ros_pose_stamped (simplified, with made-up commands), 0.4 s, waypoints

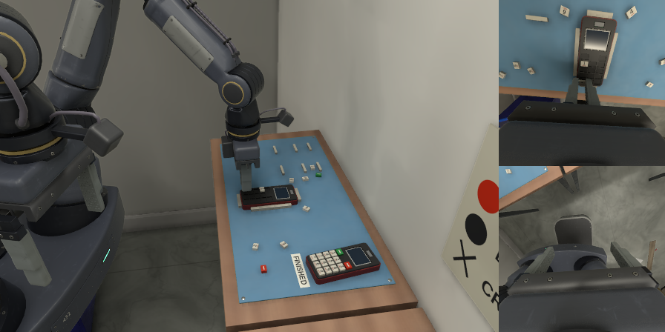R 285 -120 218, 0 0 -100, 0 -100 0, 110. L 428 244 39, 0 0 -100, 30 -95 0, 13. Base. Camera 559 -406 533, -15 81 -56, 99 17 -3
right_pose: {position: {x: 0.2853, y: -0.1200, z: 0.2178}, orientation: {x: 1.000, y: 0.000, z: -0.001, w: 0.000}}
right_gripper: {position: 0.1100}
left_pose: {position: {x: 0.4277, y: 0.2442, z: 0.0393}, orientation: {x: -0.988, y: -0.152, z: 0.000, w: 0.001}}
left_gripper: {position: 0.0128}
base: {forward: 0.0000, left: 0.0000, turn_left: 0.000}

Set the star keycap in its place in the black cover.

right_pose: {position: {x: 0.2854, y: -0.1196, z: 0.2178}, orientation: {x: 1.000, y: 0.000, z: -0.001, w: 0.000}}
left_pose: {position: {x: 0.4259, y: 0.2434, z: 0.0357}, orientation: {x: -0.989, y: -0.149, z: -0.001, w: 0.001}}
left_gripper: {position: 0.0083}
base: {forward: -0.0006, left: 0.0000, turn_left: 0.000}
